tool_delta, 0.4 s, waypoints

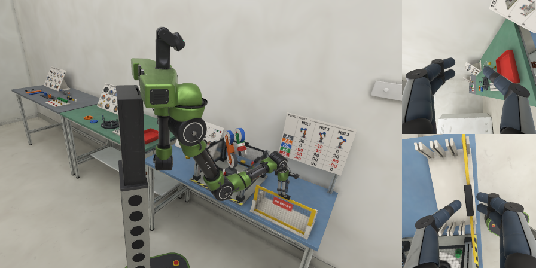R 521 839 1118, 21 97 -15, -59 0 -81, 27, tips 0 -22 145, 12 21 147, -12 21 147. L -223 667 1729, -11 7 99, 1 100 -7, 49, tips 0 34 146, 12 -33 146, -12 -32 146. Base. Camera 1842, 3 41 91, 100 -6 0

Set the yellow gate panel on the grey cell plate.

R500501514500500500499t500502500i500498500m500497500 L500500500500500500499t500500500i500500500m500500500 B500500500
